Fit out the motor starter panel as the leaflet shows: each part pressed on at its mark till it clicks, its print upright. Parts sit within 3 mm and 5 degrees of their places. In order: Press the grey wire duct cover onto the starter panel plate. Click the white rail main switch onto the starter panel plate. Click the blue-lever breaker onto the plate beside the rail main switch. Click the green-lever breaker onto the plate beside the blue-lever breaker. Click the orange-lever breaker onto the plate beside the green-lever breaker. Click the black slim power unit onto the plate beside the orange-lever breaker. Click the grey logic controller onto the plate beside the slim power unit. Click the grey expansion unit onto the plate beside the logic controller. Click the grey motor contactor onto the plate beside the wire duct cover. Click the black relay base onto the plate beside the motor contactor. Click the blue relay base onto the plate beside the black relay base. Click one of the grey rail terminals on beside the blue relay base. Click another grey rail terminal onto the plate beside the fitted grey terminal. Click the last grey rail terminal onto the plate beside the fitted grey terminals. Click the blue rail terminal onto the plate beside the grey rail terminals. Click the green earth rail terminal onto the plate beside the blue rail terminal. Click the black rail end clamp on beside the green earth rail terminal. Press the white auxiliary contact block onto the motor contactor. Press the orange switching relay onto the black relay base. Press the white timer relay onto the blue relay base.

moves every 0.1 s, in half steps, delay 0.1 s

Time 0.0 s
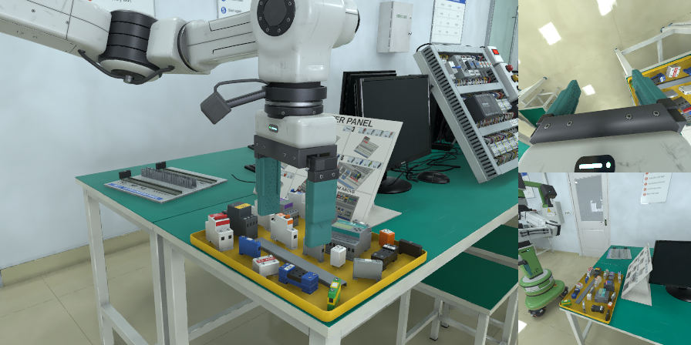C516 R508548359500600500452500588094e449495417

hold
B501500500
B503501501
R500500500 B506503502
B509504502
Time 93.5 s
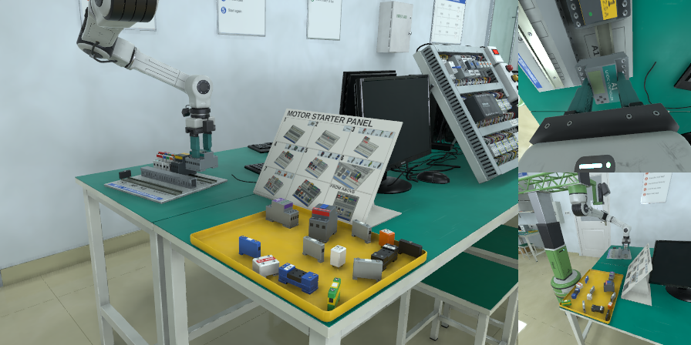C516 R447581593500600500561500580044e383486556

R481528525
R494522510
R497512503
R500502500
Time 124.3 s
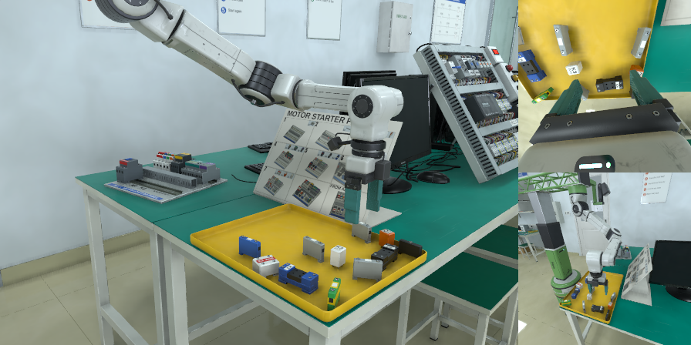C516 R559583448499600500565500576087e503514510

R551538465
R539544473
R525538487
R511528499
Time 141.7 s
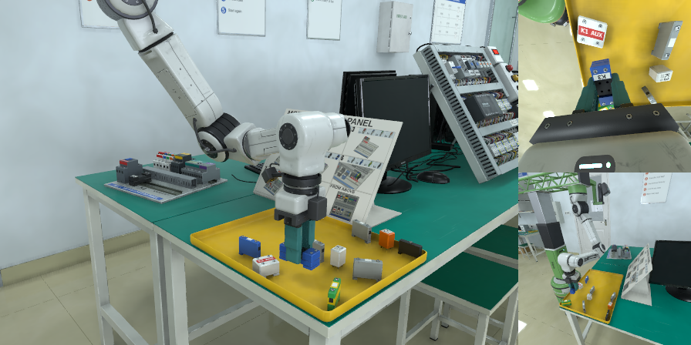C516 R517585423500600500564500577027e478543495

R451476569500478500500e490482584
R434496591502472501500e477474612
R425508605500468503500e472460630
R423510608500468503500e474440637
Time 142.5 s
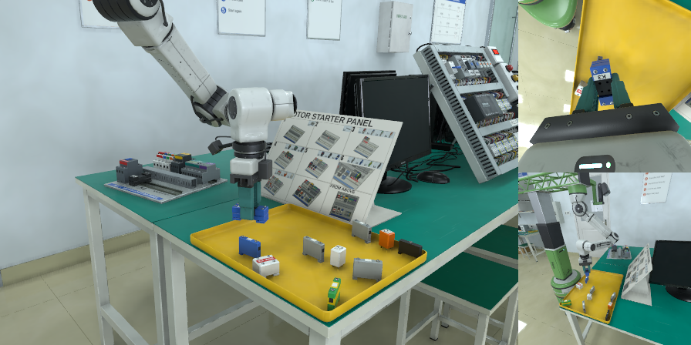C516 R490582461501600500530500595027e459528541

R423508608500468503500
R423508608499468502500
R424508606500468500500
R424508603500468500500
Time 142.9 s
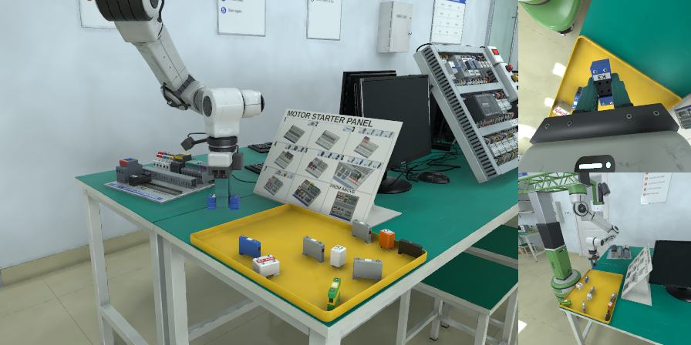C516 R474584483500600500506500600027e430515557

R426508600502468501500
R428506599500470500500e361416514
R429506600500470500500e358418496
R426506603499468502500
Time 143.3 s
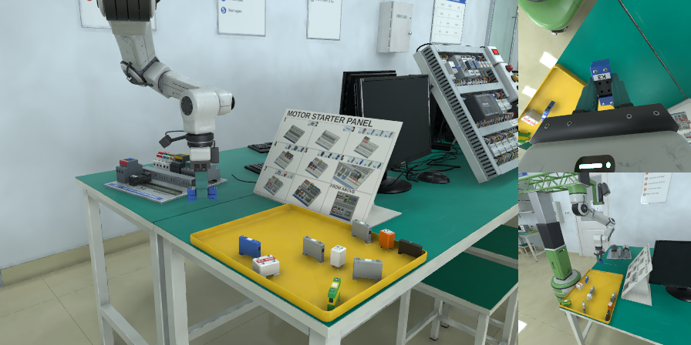C516 R456586507500600500481500598027e400498561

R425508605499468502500
R425508607500468500500
R425506607501468498500e394440448
R425506607501468498500e405456442
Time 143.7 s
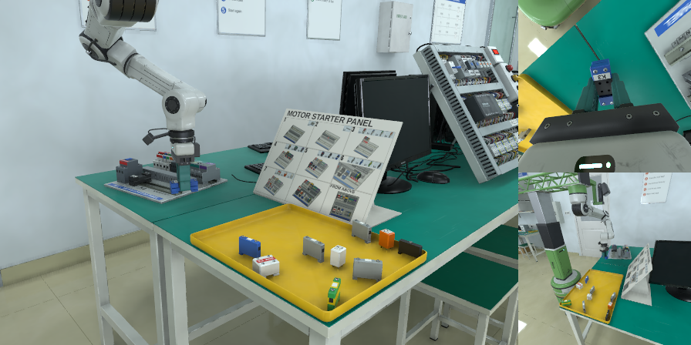C516 R442587527500600500461500592027e377481554

R425506605500468500500e415474437
R424508606502468501500e418500426
R424508606500468500500e434510432
R425510605501468498500e457510449
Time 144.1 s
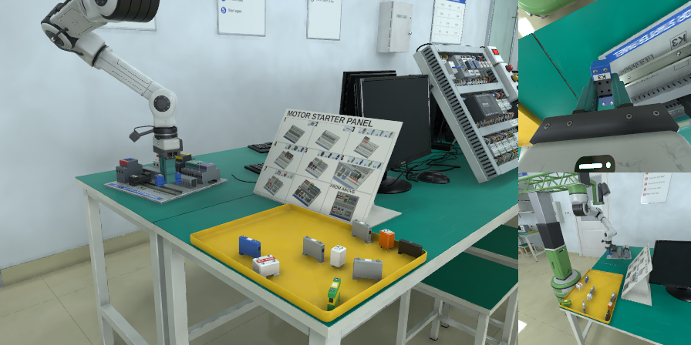C516 R426589549500600500440500580027e360479540

R432512597503470500500e469522457
R438514587502474501500e481526470
R448516572500478500500
R459518560500482500500
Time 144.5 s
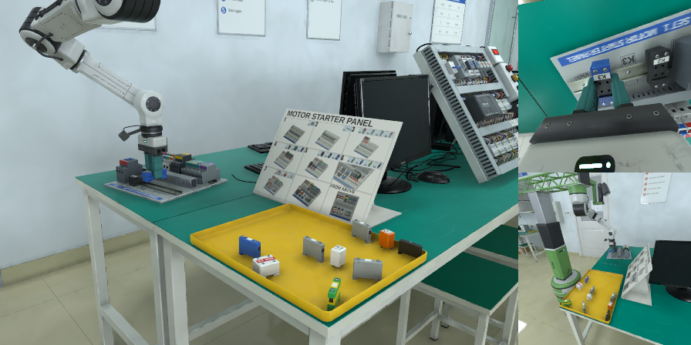C516 R412591569500600500425500566027e356483534

R472520539502488501500
R487518521502494501500
R496510507
R499504502
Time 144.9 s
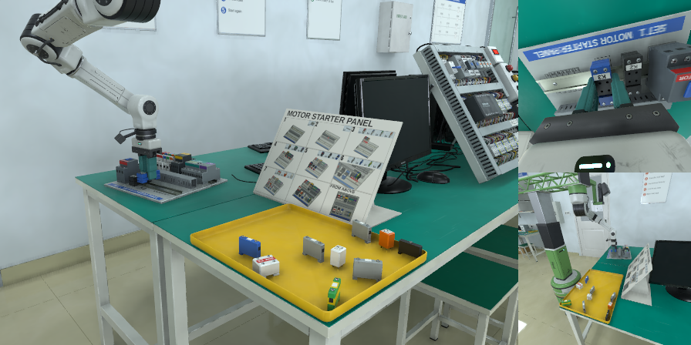C516 R407595576500600500420500560027e357486534

hold
hold
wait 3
R500504500
R502508501
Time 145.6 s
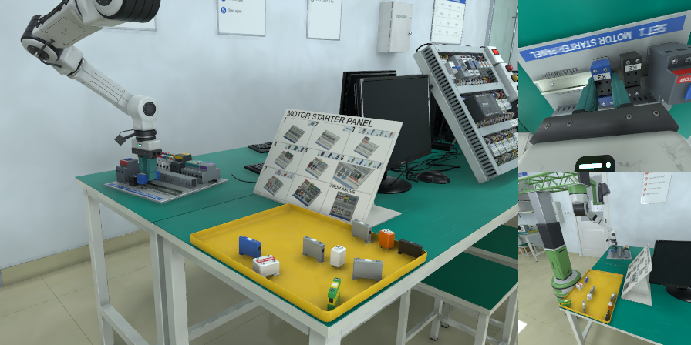C516 R407596576500600500420500560027e357486534

R503512500
R500514500
R498516499
R500518500
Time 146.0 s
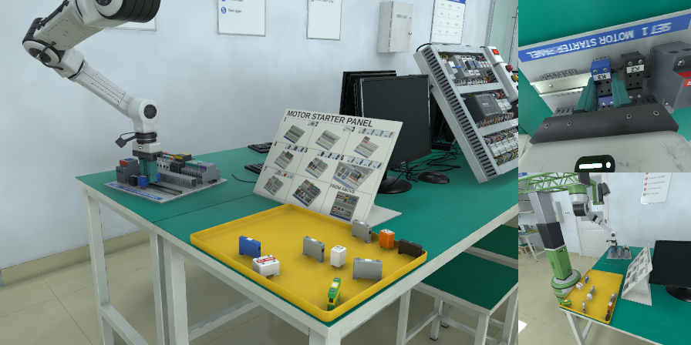C516 R407599576500600500420500560027e358489534

R500518500
R500522500
hold
R501520498501500498500
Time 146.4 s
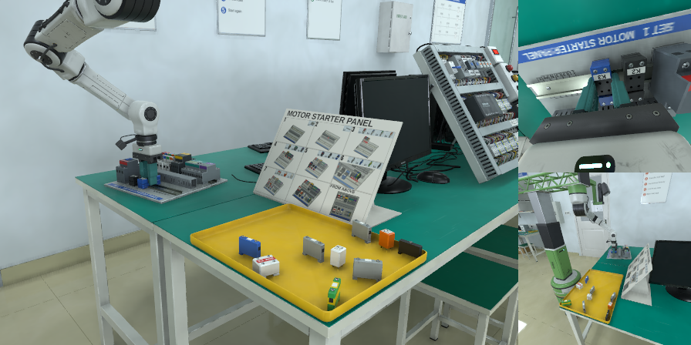C516 R407600576500600500420500560027e358489534

R501512498
R501504498
R501498498
R500494500
R500492500
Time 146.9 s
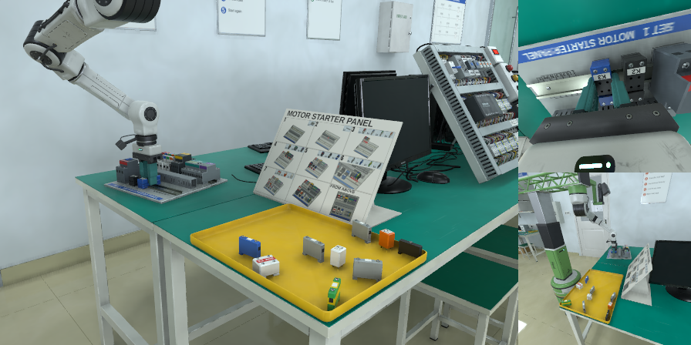C516 R407600576500600500420500560027e358489534

Re499490502
hold
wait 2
R501496498501500498510
R501498498
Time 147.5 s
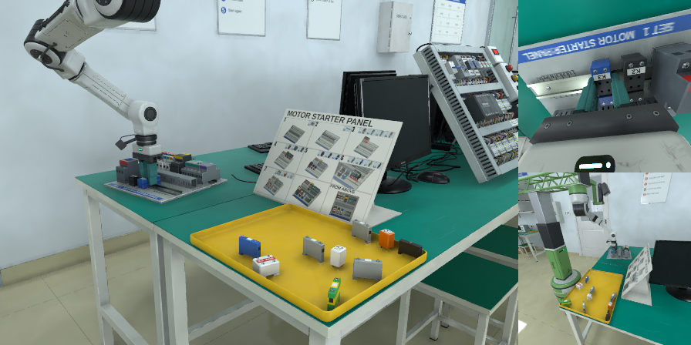C516 R407600576500600500420500560027e358489534

hold
hold
hold
hold
hold
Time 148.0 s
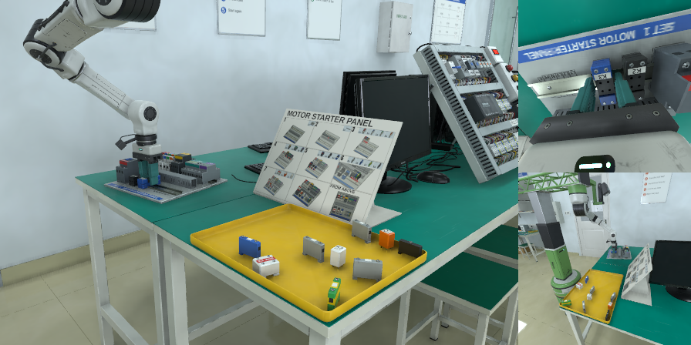C516 R407599576500600500420500560037e358489534

hold
R500478500
R501454498
R503430497
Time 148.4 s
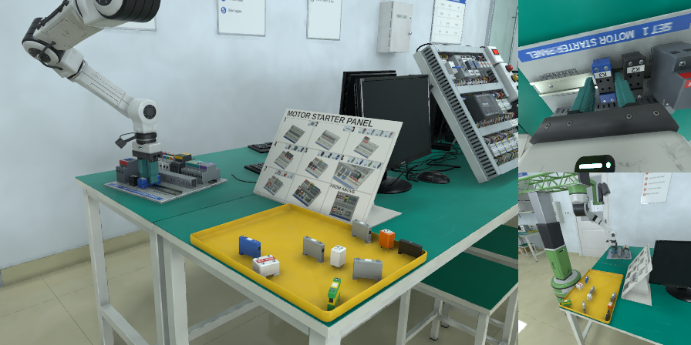C516 R407595576500600501420500560037e357486533

R509420489500500500528
R526438470e492454501
R549466447500502500500e501470508
R570488426498504499500
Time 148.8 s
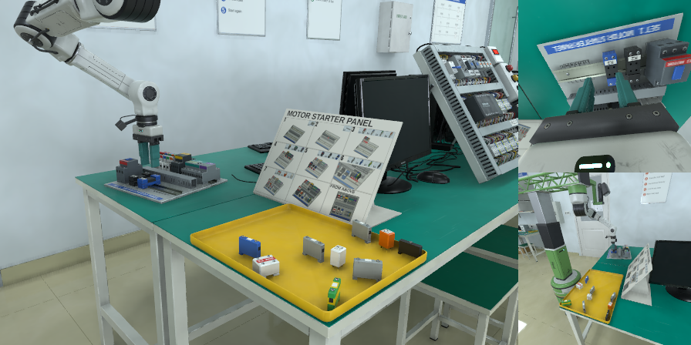C516 R413582570500600501421500561050e355477533

R580498413498506499500
R586502407500506500500
R587502406500504500500
R586502407499504502500
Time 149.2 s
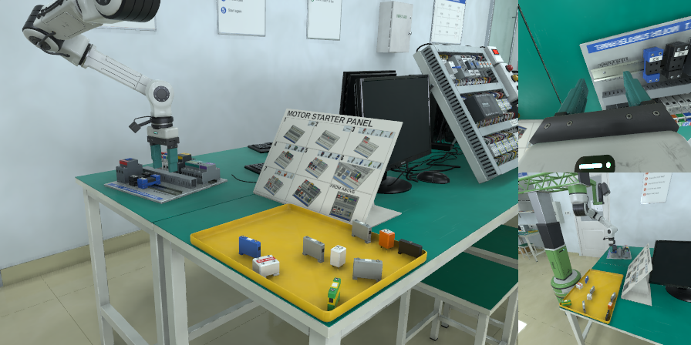C516 R433582548501600501423500564065e359482538

R586502407499506502500e554552542
R586502407
R586502407498504499500
R586500407498506499500
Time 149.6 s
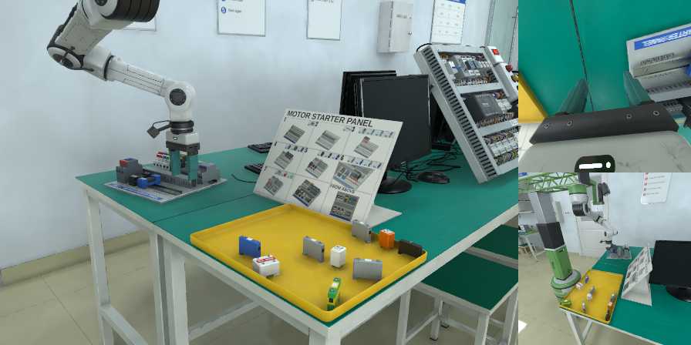C516 R449583532501600500425500566065e372495545

R586500407500506500500
R586502407500504500500
R586502407500504500500
R587502409500506500500
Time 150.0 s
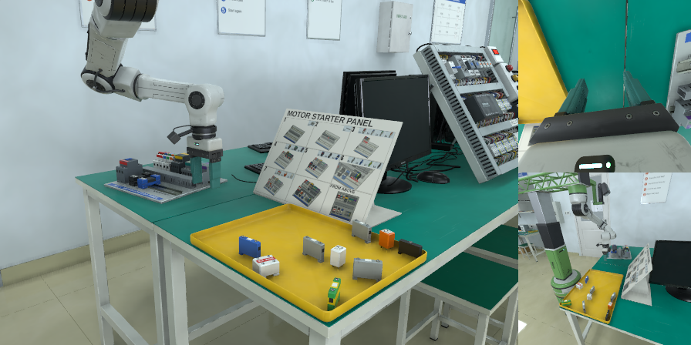C516 R469583510501600500428500569065e393514550

R586502407500506500500
R586502407500504500500
R586502407500504500500
R586502407500506500500
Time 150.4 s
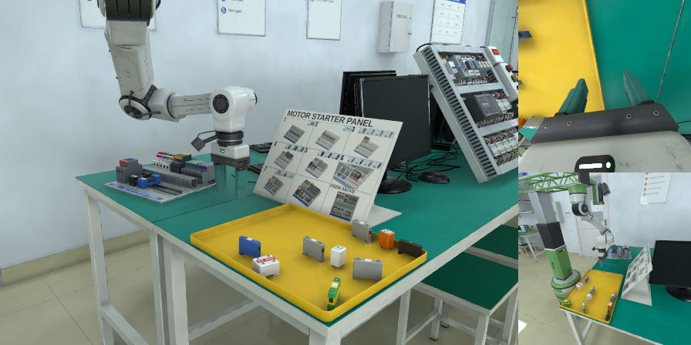C516 R485584493500600500430500571065e420531544

R586502407500506500500
R586502407500506500500e613550431
R586502407e607540426
R586502407500504497500e601532421
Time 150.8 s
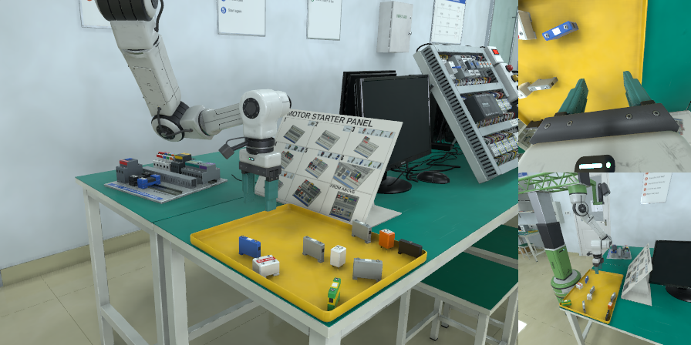C516 R504584473499600500433499574065e444543529

R583504410500506497500e597518425
R576508418e603490454
R570510428500504497500e606466478
R561512442500504497500e586468480
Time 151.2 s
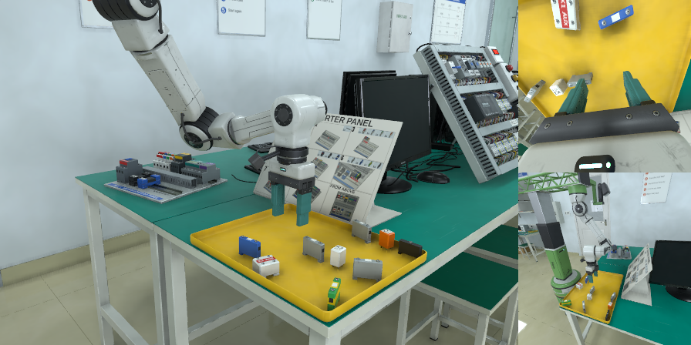C516 R519586456499600501435499576065e466542518

R549514453e558482473
R531516471
R518514489
R510508498
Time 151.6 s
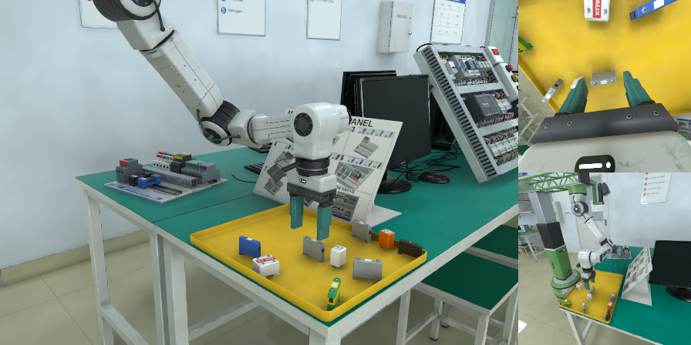C516 R526589449500600501436499577065e475540513

R504502501498502499500
hold
hold
hold
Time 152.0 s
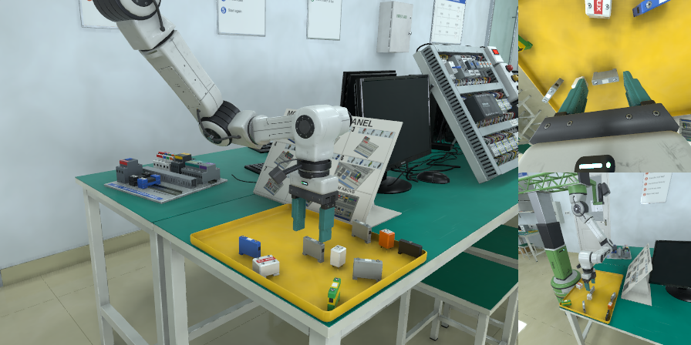C516 R527590449500600500436500577065e474540513

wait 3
R498512499500500500503
R498526499
R498534499
R498534499
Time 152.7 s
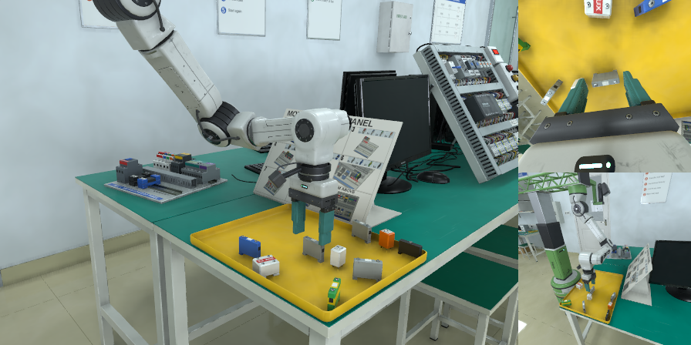C516 R526593449500600500437500577068e473541513

R498526499
R500518500
hold
R500502500
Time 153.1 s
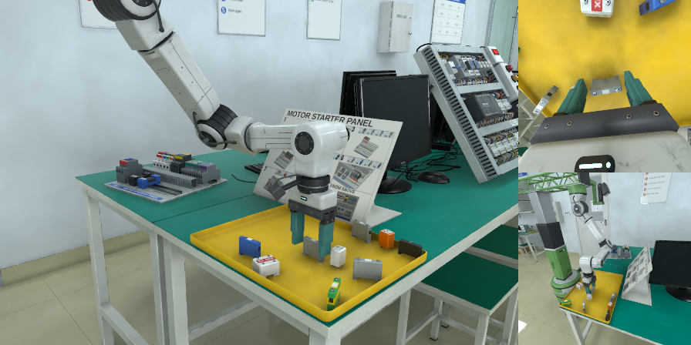C516 R526599449500600500437500577068e472542512

hold
R500500500500498500460
R500500500500498500460
R500500500500500500460
hold
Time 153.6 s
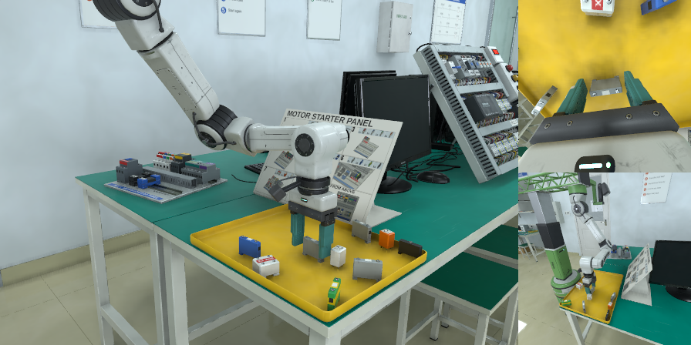C516 R526599449500600500436500577068e472542512

hold
R500500500500500500460
R500500500500500500490
R500500500500500500490
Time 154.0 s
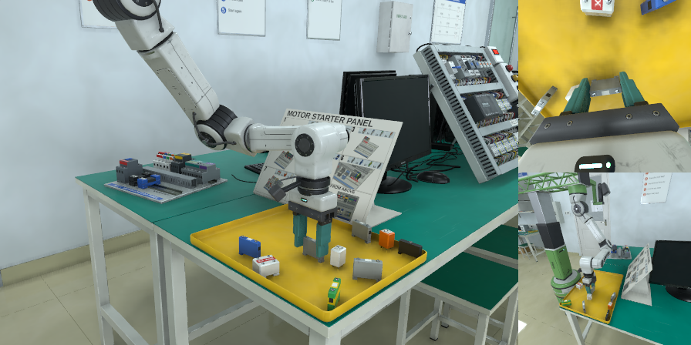C516 R526599449500600500436500577053e472542512

R500500500500500500490
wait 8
R492480509500496500500
R483462522500490500500
R459460547500480500500e455504540
R436468571500468500500e428504559
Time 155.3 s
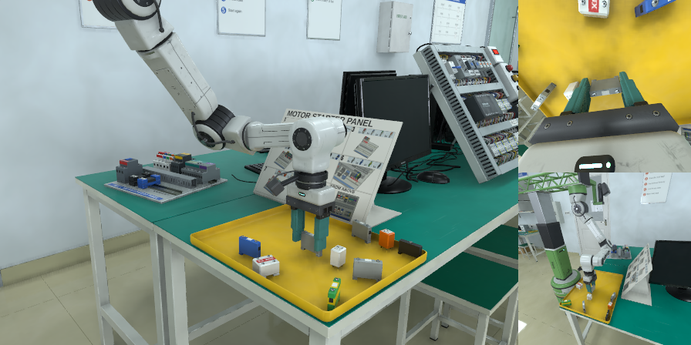C516 R524594452501600500432501574053e467543516

R420476589500460500500e415492580
R415484595500458503500e405484582
R412492598500458503500e392482573
R410496597500458503500e381480564
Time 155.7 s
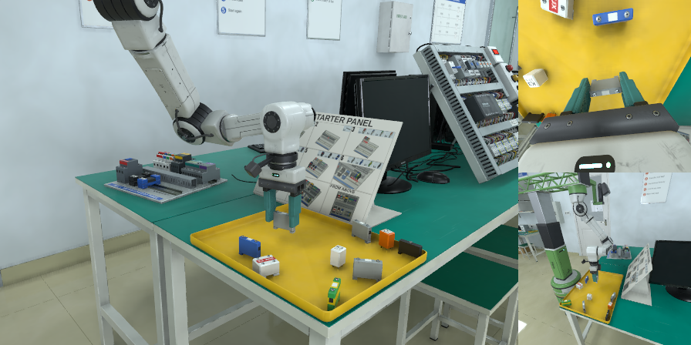C516 R507589470501600499414501552053e446540532

R410498597500458503500e375472556
R409498599500456503500e370462549
R409498599502456501500
R410498597502458501500
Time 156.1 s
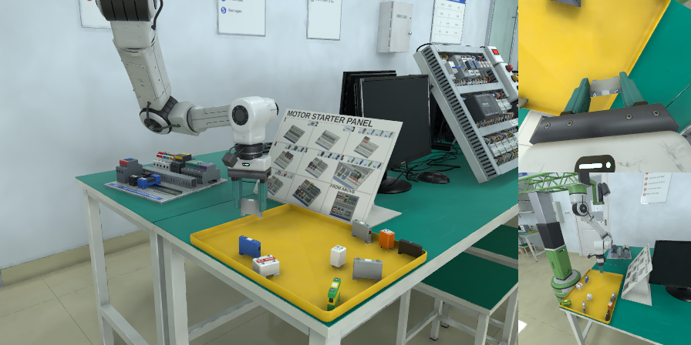C516 R486589493501600500402501519053e418533542

R412498598499458502500
R412498598499458502500
R410498597499458502500
R412496596502458501500
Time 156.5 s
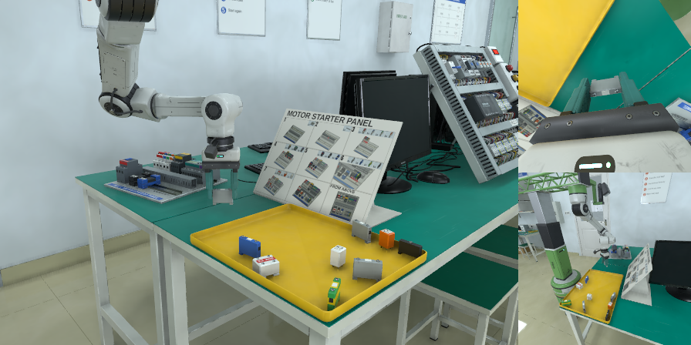C516 R470588511501600500400501492053e389520543

R413496597502456501500e386448457
R413498597500458500500e398454446
R413498597500458500500e411456447
R412498598500458500500e427458453
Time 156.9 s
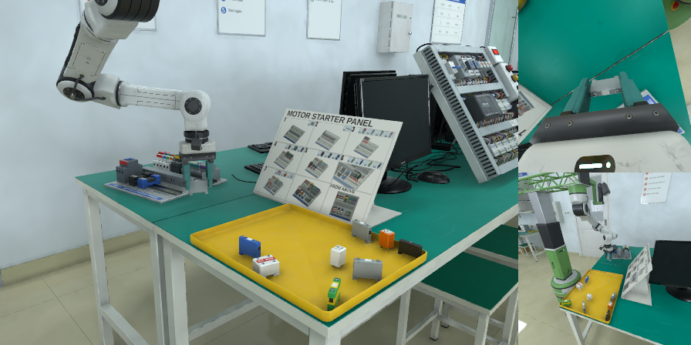C516 R449588534500600500409500458053e368510532

R412498598500458500500e440464456
R415500595500458500500e453472459
R421504588502460501500e467480468
R428506580502466501500
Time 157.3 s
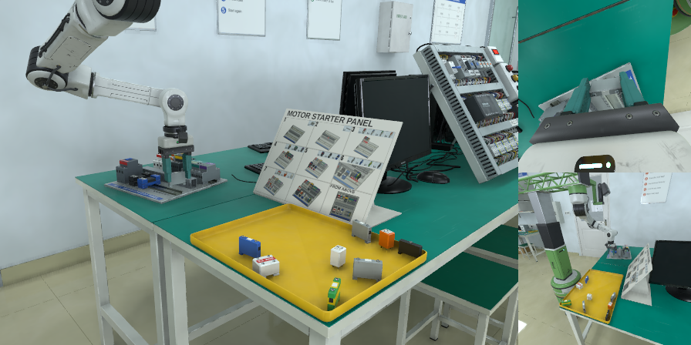C516 R433588552500600500424500435053e358504524

R440510567502472501500
R453514552500476500500
R471516533501484498500
R486516517
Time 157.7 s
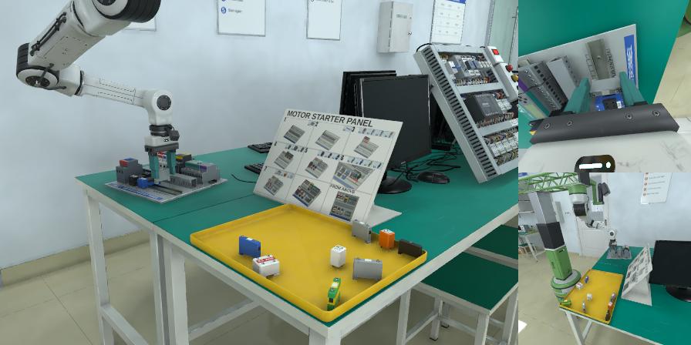C516 R420591565501600500439500421053e356504521

R496510505502498501500
hold
hold
hold
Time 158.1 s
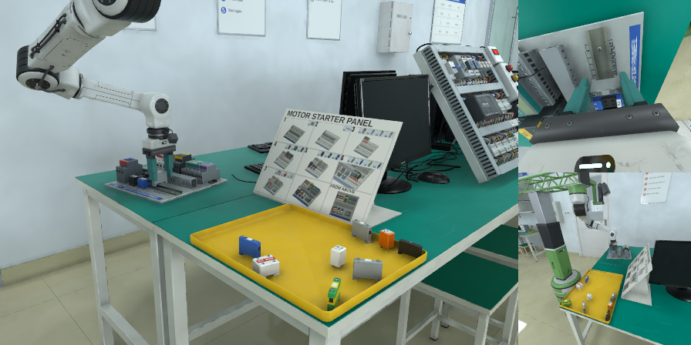C516 R420592566500600500440500420053e356505521

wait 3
R499506502
R499512502
R502514501
R502514501
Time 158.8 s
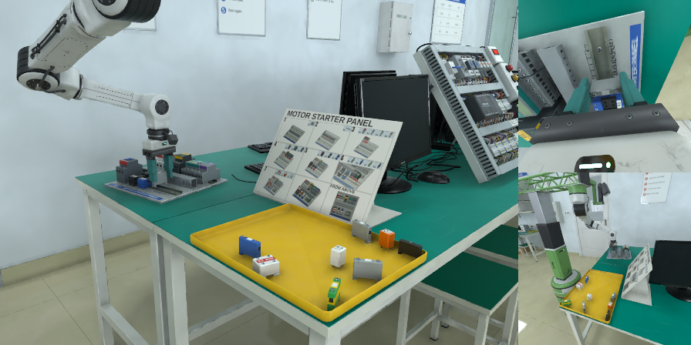C516 R420594566500600500440500420053e357506521

R500516500
R501518498
R500516500
R500520500498502499500
